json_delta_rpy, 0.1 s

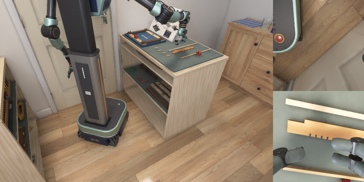R 388 -633 883, 0 -1 -100, 86 -51 0, 34, tips 0 -26 129, 12 25 130, -12 25 130. L 81 289 546, -1 5 -100, 3 100 5, 126, tips 0 75 145, 12 -74 147, -12 -74 147. Base. Camera -1066 -648 1480, 75 21 -62, 27 -96 0

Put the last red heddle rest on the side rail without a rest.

{"right": {"position": {"x": -0.3, "y": -1.1, "z": -0.6}}, "left": {"position": {"x": -0.2, "y": -0.7, "z": 0.4}}, "base": {"forward": -3.8, "left": -25.4, "turn_left": 0.1}}
